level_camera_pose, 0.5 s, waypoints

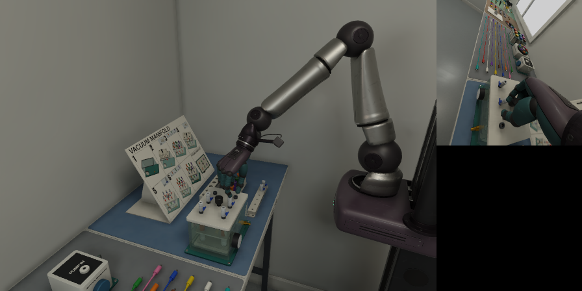R 41 470 745, -2 100 -1, -76 -2 -65, 9, tips 15 28 125, 15 62 124, 6 44 74, -10 41 66, -21 40 60. Base. Camera 643, 0 39 92, 100 1 0
R510617436498600499424498435009t500500500i500500500m500500500r500500500l500500500 B500500500

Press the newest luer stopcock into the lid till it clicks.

R512615439500600499425499434016i499512503r500500499l499500500 B499500500
